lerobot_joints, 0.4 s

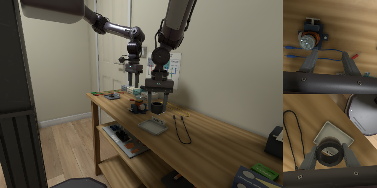R joints 64 60 -105 106 -56 -22 81, 353 -268 907, 0 1 -100, -76 65 1, 51. L joints 64 15 -93 83 -77 -23 157, 423 14 945, 0 0 -100, -3 100 0, 52. Torso joints 919. Base. Camera -39 -664 1117, 59 76 -27, 80 -60 4
{"right_j1.pos": 63.6, "right_j2.pos": 60.4, "right_j3.pos": -104.8, "right_j4.pos": 106.3, "right_j5.pos": -55.7, "right_j6.pos": -22.2, "right_j7.pos": 81.4, "right_grip.pos": 46, "left_j1.pos": 64.3, "left_j2.pos": 15.2, "left_j3.pos": -92.6, "left_j4.pos": 82.6, "left_j5.pos": -76.6, "left_j6.pos": -23.3, "left_j7.pos": 156.8, "left_grip.pos": 47, "t1.pos": 919.2, "forward.pos": 0.0, "left.pos": 0.0, "turn_left.pos": 0.0}

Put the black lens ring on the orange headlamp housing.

{"right_j1.pos": 67.8, "right_j2.pos": 44.5, "right_j3.pos": -104.0, "right_j4.pos": 103.1, "right_j5.pos": -63.9, "right_j6.pos": -21.5, "right_j7.pos": 78.5, "right_grip.pos": 35, "left_j1.pos": 65.1, "left_j2.pos": 26.9, "left_j3.pos": -92.9, "left_j4.pos": 90.8, "left_j5.pos": -75.4, "left_j6.pos": -22.3, "left_j7.pos": 153.2, "left_grip.pos": 47, "t1.pos": 920.3, "forward.pos": -0.2, "left.pos": -0.1, "turn_left.pos": 0.0}
